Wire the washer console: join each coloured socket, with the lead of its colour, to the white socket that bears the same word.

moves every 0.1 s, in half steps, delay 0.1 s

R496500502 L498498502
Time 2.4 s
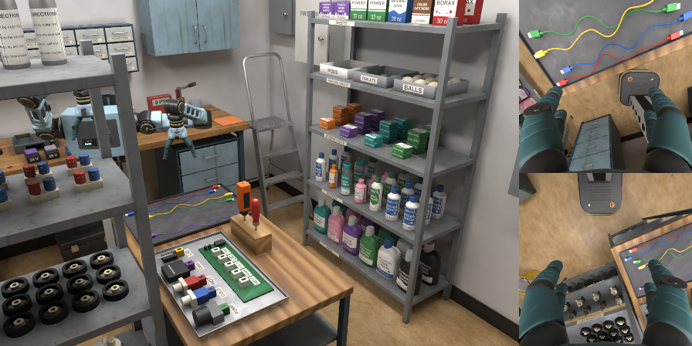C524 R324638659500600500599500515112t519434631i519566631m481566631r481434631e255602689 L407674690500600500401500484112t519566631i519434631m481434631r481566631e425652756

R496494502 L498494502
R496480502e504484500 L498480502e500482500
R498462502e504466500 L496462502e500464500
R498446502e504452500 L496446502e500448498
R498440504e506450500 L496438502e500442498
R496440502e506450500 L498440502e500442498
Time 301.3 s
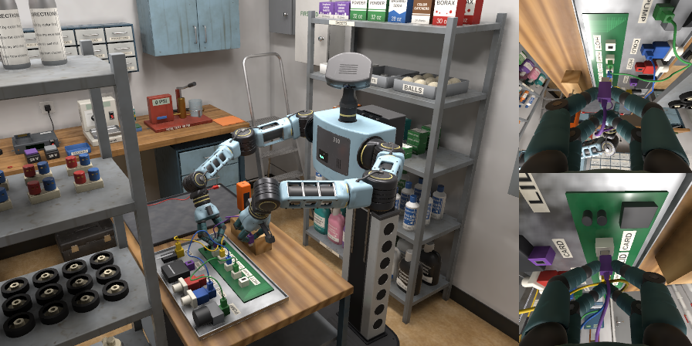C524 R459706560533583456584495554010t518488629i519514630m481504630r481495630e484644646 L490669514474582551414504449010t519512629i519486630m481496630r481505630e580629501

R502508504
hold
R502506502
hold
hold
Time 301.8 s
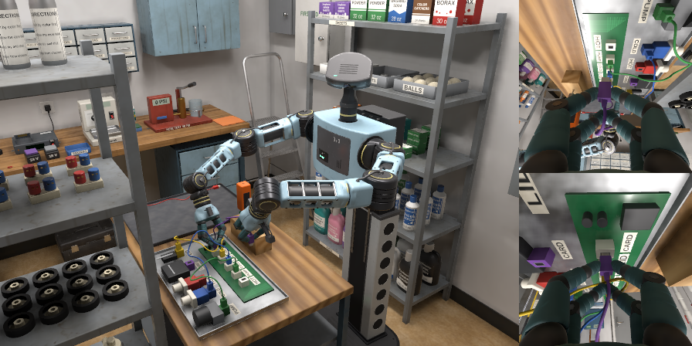C524 R459707560533583456584496554010t518488629i519514630m481504630r481495630e485645646 L490669514474582551414504449010t519512629i519486630m481496630r481505630e580629501

R502508502
R504514502t500533476i500452456m500457454r500543455
R504518502t500534476i500452455m500457453r500543454
R504524502i500452454m500457452r500544453
R502524502
R502524500
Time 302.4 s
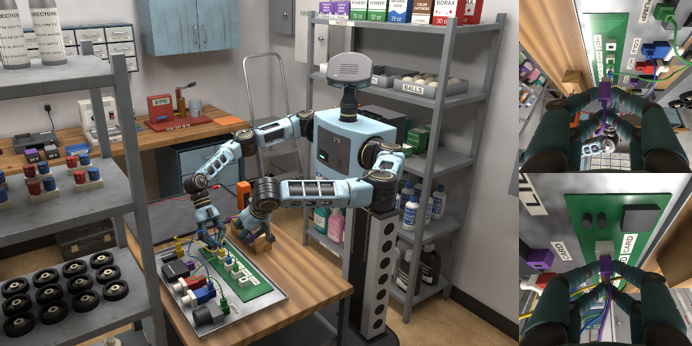C524 R459708560533583456584496554009t518489629i519514630m481504630r481495630e485645645 L491669514474582551414504449010t519512629i519486630m481496630r481505630e580629501

hold
hold
hold
hold
R502510502
R502504504
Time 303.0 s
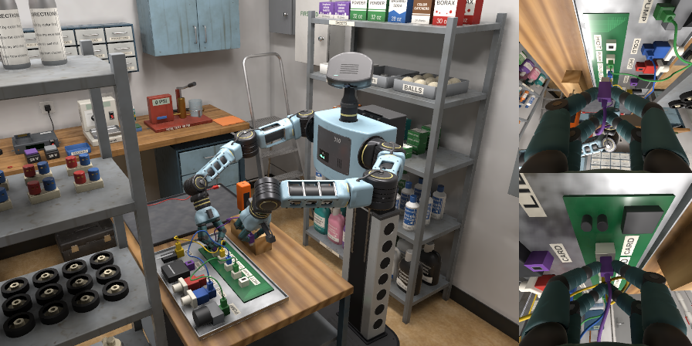C524 R459709560533584456584496554009t518489629i519514630m481504630r481495630e486646644 L491669514474582551414504449010t519512629i519486630m481496630r481505630e580629501

R502496504
R502490504
R502488504
hold
hold
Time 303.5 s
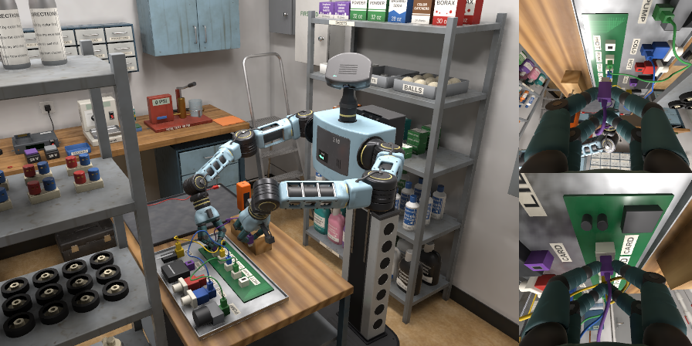C524 R459708560533584456584495554009t518489629i519514631m481504630r481495630e485645646 L490669513474582551414504449010t519512629i519486630m481496630r481505630e580629501

hold
R502506504
R502518504
R502520504
R502518504
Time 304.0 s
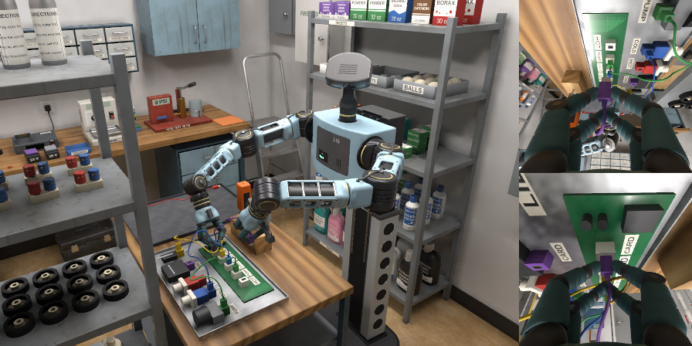C524 R459708560533583455584496554009t518489629i519514631m481504630r481495630e485646645 L490669514474582551414504449010t519512629i519486630m481496630r481505630e580629501

R502510504
R502502504t501533477i500452455m500457454r500543454
R502498504t501524485i500460470m500466470r500534470
R502498504t501505497i500485492m500493493r500507493
Rt500489502i500507500m500517501r500484501
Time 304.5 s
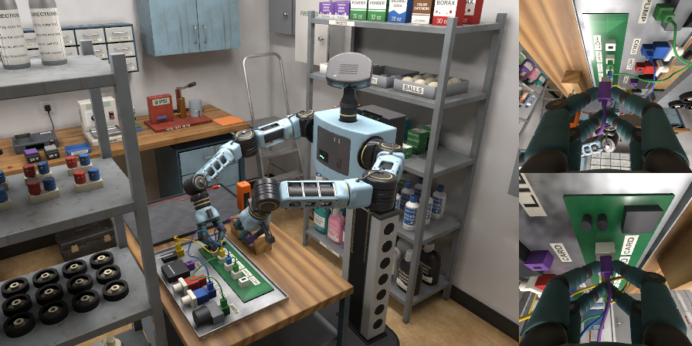C524 R459708560533583456584496554010t518489629i519514631m481504630r481495629e485646645 L490669514474582551414504449010t519512629i519486630m481496630r481505630e580629501

R502498506t500487503i500510501m500519502r500481502
Rt500487503i500512501
R502496504t500493501i500508501
R502494506t500499500i500503500
R498488510i500499500m500503500
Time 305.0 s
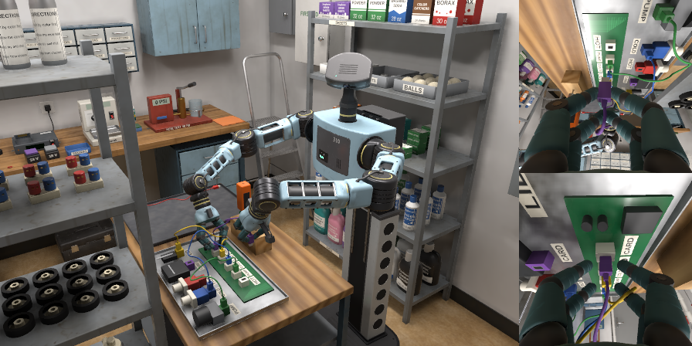C524 R459708560533583456584496554034t518474632i519525631m481522631r481478631e485645646 L490669514474582551414504449010t519512629i519486630m481496630r481505630e580629501

R494476516i500499500
R486462524m500502500
R480444534m500502500
R476430540
R474418546
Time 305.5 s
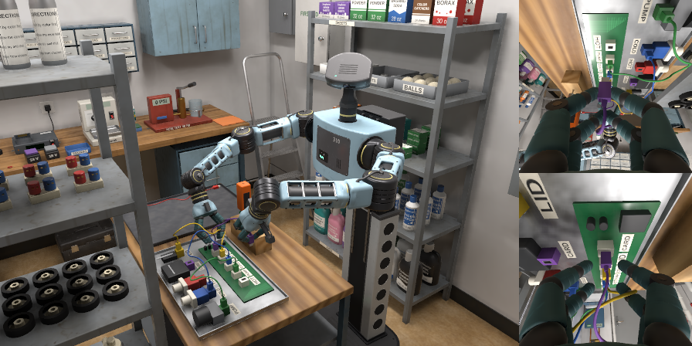C524 R457702563533583456584496554033t518475631i519524631m481523631r481476631e483642649 L490669514474582551414504449010t519512629i519486630m481496630r481505630e580629501

R474408548
R478400546m500500501e494450524 Le494504502
R480392542m500499500
R484388538m500499500
R488386536
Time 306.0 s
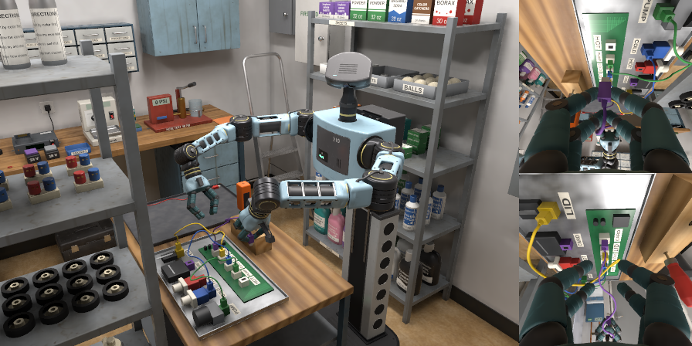C524 R451681573532583456584496554033t518475631i519524631m481525631r481476631e481632658 L490669514474582551414504449010t519512629i519486630m481496630r481505630e580629501

R492388528
R496396520
R500418512
R502442504
R502468502
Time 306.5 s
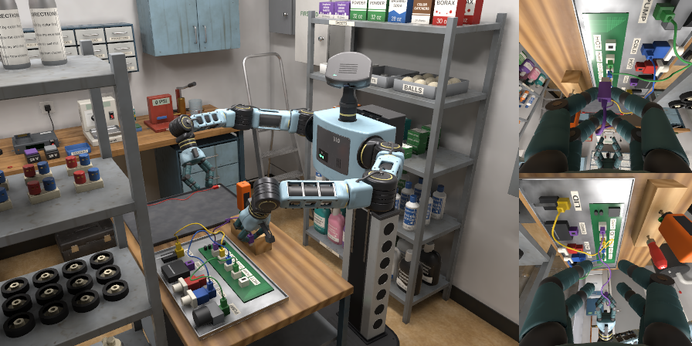C524 R448658578533583456584496554033t518475631i519524631m481524631r481476631e481622660 L490669514474582551414504449010t519512629i519486630m481496630r481505630e580629501

hold
hold
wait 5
R504500502
hold
hold
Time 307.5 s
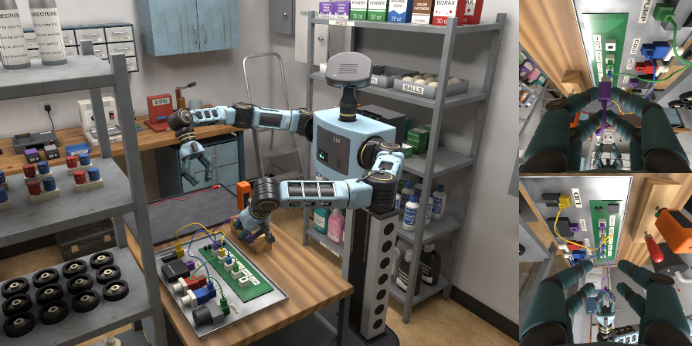C524 R448654578533583456584496554033t518475631i519524631m481524631r481476631e482620658 L490669514474582551414504449010t519512629i519486630m481496630r481505630e580629501

hold
B500498495
B498495483
B496490466
B495486450
B494483439
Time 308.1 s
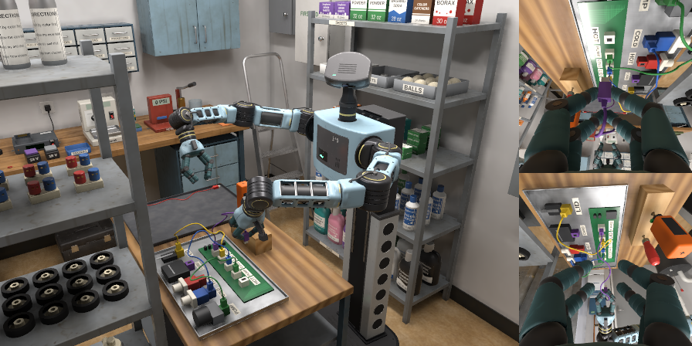C524 R446654586531584455587495550033t518475631i519524631m481524631r481476631e483620666 L485669520476582552412504453010t519512629i519486630m481496630r481505630e574629504

B493482435
B493482438
R506498498 B495485446
B496489459
B498493476
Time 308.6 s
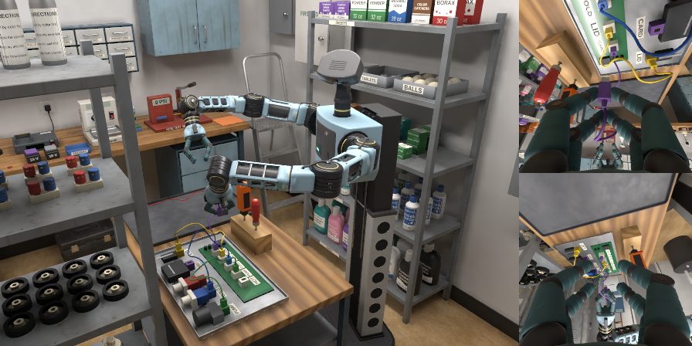C524 R440654631520583448595496529033t518475631i519524631m481524631r481476631e494620699 L463669558489582556403504474010t519512629i519486630m481496630r481505630e546629521

B499497489
B501496485
B502492468
B504487451
B504485440
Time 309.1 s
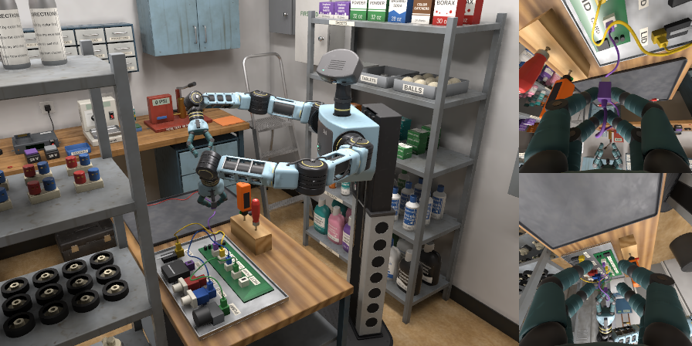C524 R440654645515584448598496521033t518475631i519524631m481524631r481476631e499620710 L456669571493582557402504483010t519512629i519486630m481496630r481505630e535629529

B504483435
B504483437
B504485445
B503489458
B502494474
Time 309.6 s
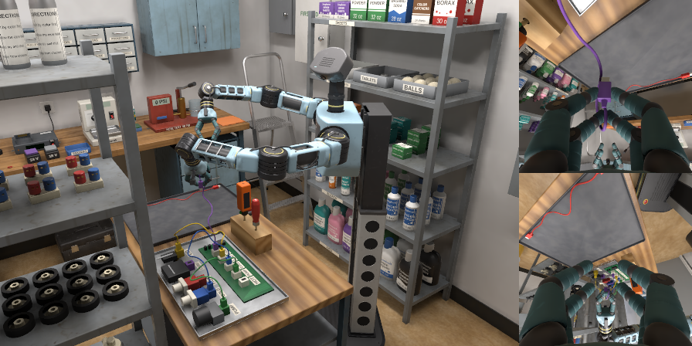C524 R442654690503583445600496498033t518475631i519524631m481524631r481476631e515620738 L441669613506582556400504505010t519512629i519486630m481496630r481505630e509629552

hold
hold
hold
hold
hold
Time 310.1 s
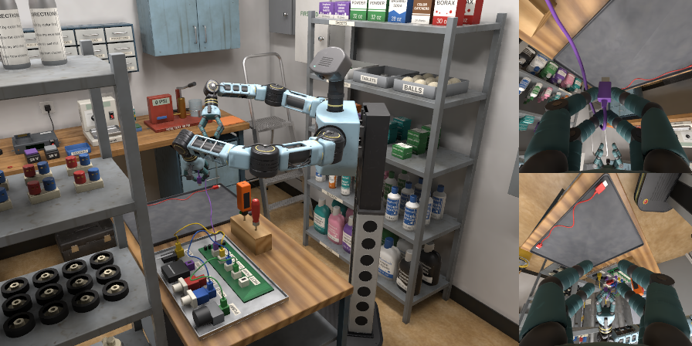C524 R443654697500583445600496494033t518475631i519524631m481524631r481476631e518620742 L439669620509582556401504510010t519512629i519486630m481496630r481505630e504629557

L502500490500496500500
L502504468500492500500
L502508436500486500500
L502512410500480500500
L502516390500474500500
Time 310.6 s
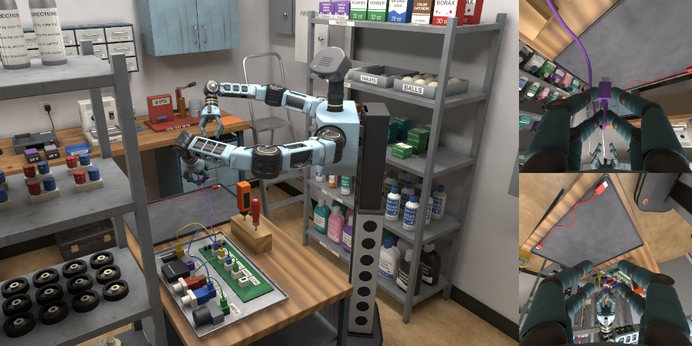C524 R443654697500583445600496494033t518475631i519524631m481524631r481476631e518620742 L439670615506582557400504505010t519512629i519486630m481496630r481505630e507630554

L500518380500472500500
L500518378500472500500
L500518378500472500500
L500518378498470500500
L500518376498470502500
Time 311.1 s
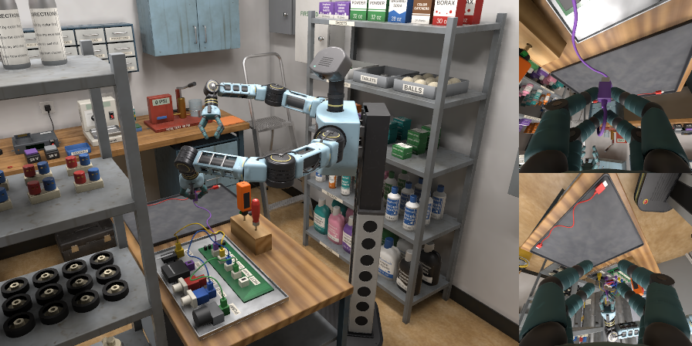C524 R443654697500583445600496494033t518475631i519524631m481524631r481476631e518620742 L439674589494582557401504484010t519512629i519486630m481496630r481505630e517632542

L500516378500472502500
L500516378500472500500
L500518380500472500500
L500520384498472500500
L500528402498474500500
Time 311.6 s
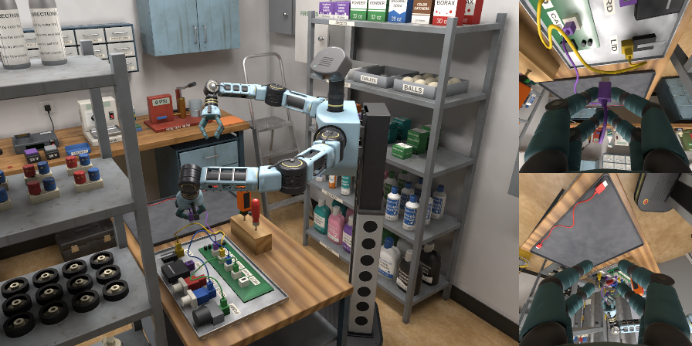C524 R443654697500583445600496494033t518475631i519524631m481524631r481476631e518620742 L438678561481581555407504463010t519512629i519486630m481496630r481505630e525634537

L498538424498480500500
L496554458498486500500
L494566484e486512510
L496568502
L498562506
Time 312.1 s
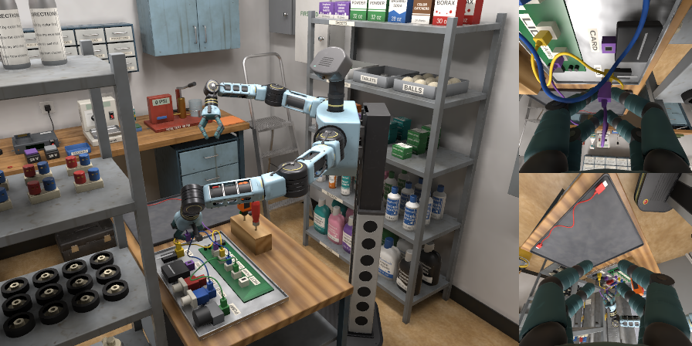C524 R443654697500583445600496494033t518475631i519524631m481524631r481476631e518620742 L437689545474582551414504450010t519512629i519486630m481496630r481505630e525636537

L500552506
L502540504
L504526502500500502500
L504514502
hold
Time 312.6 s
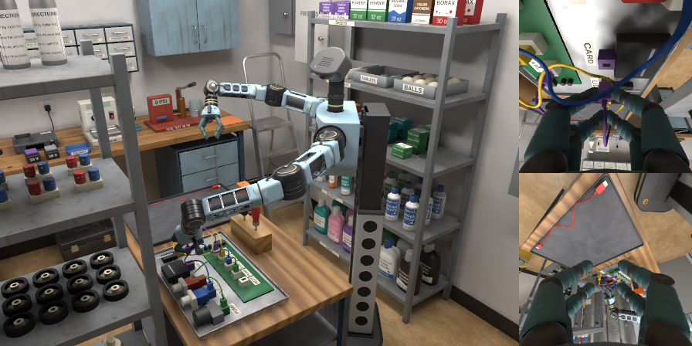C524 R443654697500583445600496494033t518475631i519524631m481524631r481476631e518621742 L436700546474582551414504450010t519512629i519486630m481496630r481505630e523639538

L502500502
hold
hold
hold
hold
L506506498
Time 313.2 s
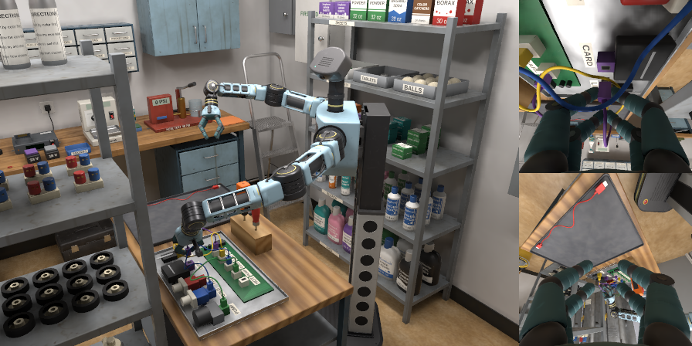C524 R443654697500583445600496494033t518475631i519524631m481524631r481476631e518621742 L436701545473582551414503450010t519512629i519486630m481496630r481505630e523640538

L508516494
L506522496
L502520502
L500518508
L498514508
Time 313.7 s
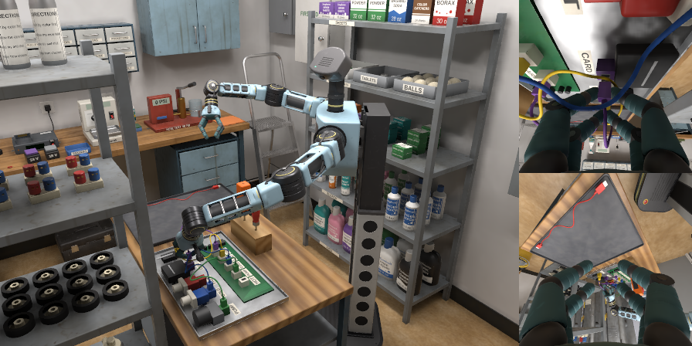C524 R443654697500583445600496494033t518475631i519524631m481524631r481476631e518621742 L436705545473582551414503450010t519512629i519486630m481496630r481505630e523641539

L500512506
L502510502
hold
hold
L502504502
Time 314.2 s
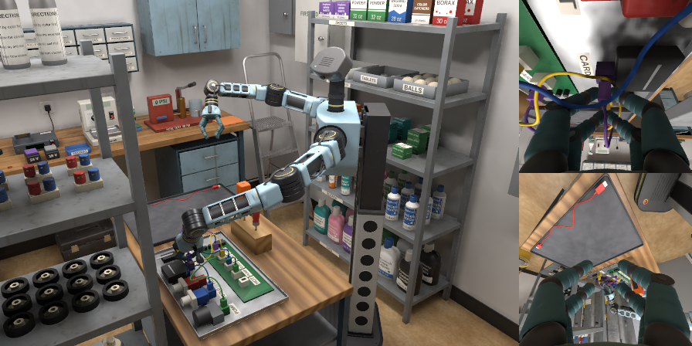C524 R444654697500583445600496494033t518475631i519524631m481524631r481476631e518621742 L436707545473582551414503450010t519512629i519486631m481496630r481505630e522642540

hold
hold
hold
L502506502
L502510504t499467477i500548456m500544452r500457454
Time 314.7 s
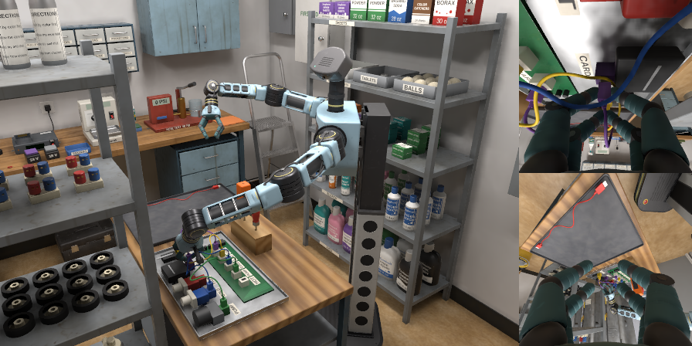C524 R444654697500583445600496494033t518475631i519524631m481524631r481476631e518621742 L436707545473582551414503450010t519512629i519486631m481496630r481505630e521642540

L502516504t499467476i500549454m500545450r500457452
L502522504
L502524504
L500522502
L500522502
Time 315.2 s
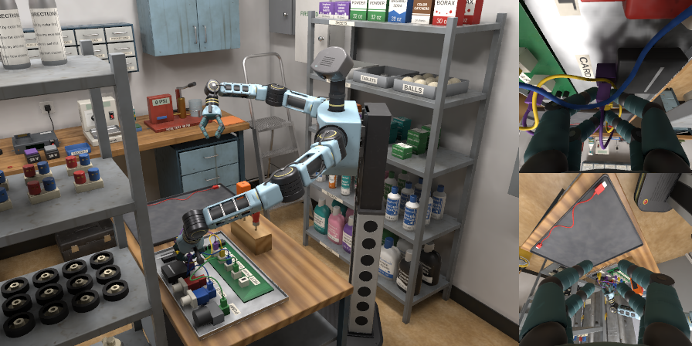C524 R444654698500583445600496494033t518475631i519524631m481524631r481476631e518621742 L436708546473582551414503450009t518510628i519485631m481496630r481505630e521643540

hold
hold
L500512502
L502506502t501469479i500550453
L502494502
